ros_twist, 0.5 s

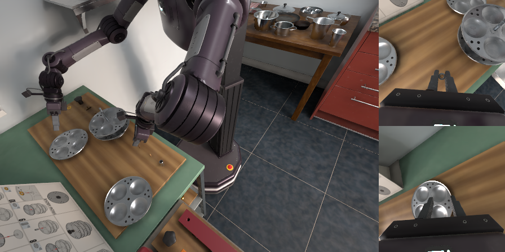R 705 -147 887, 44 34 -83, 14 -94 -31, 42. L 409 109 861, 50 -18 -85, -33 -94 0, 15. Base. Camera 356 617 1460, -23 -59 -77, -88 46 -9

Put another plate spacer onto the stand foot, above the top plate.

right_twist: {linear: {x: 0.000, y: 0.000, z: 0.000}, angular: {x: 0.00, y: 0.00, z: 0.00}}
right_gripper: {position: 0.042}
left_twist: {linear: {x: 0.047, y: -0.100, z: 0.185}, angular: {x: 0.00, y: 0.00, z: -0.15}}
left_gripper: {position: 0.010}
cmd_vel: {linear: {x: 0.000, y: 0.000}, angular: {z: 0.000}}
